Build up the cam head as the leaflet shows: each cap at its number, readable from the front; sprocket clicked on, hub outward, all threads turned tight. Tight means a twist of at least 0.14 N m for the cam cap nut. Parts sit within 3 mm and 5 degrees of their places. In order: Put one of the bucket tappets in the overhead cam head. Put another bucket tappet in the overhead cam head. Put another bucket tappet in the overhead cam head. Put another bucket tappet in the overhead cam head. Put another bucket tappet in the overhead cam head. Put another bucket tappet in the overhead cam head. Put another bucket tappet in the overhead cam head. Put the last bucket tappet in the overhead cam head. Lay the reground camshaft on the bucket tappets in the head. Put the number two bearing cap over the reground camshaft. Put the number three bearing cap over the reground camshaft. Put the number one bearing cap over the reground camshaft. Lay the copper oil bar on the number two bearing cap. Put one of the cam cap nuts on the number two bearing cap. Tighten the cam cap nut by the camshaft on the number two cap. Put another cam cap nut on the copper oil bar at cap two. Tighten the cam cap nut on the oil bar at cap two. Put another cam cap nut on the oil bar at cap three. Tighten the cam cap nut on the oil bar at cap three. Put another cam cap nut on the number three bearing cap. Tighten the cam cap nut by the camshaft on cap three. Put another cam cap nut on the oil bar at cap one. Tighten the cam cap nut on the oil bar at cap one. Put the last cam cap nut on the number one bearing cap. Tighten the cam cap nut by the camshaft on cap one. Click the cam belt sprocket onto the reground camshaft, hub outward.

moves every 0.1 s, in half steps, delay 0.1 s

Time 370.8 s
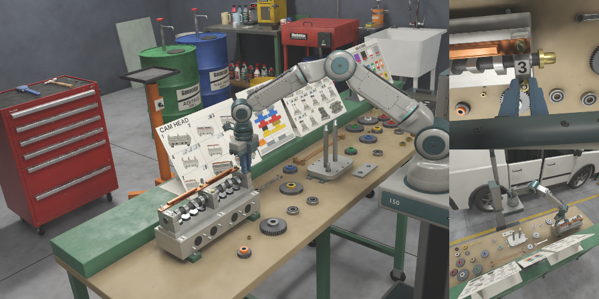C524 R501686621500600499581501559012e583594616

R500500500502614498500
R500500500500614500500
R500500500500614500500
R500500500502614500500
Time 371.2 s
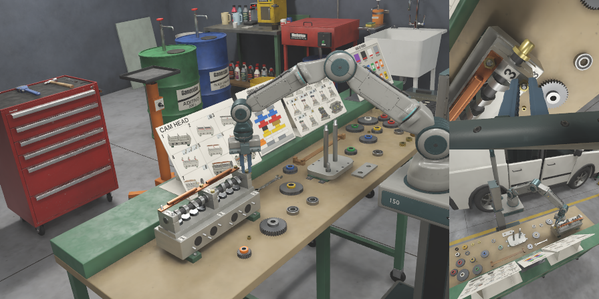C524 R501687621500600500598500481012e582593611

R500500498502614500500
R498500498502614500500
R498500498500612500500
R498500498500612500500
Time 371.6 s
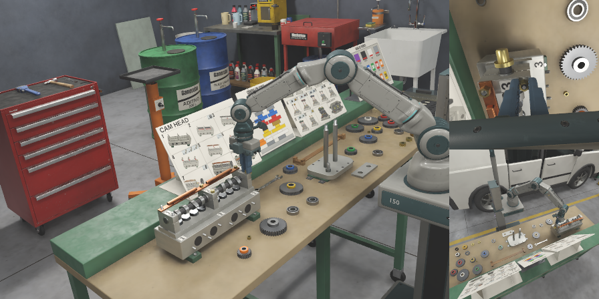C524 R501687621500600500553500415012e580593604

R498500498500614500500
R498500498500614500500
R498500498502614500500
R498500498502614500500
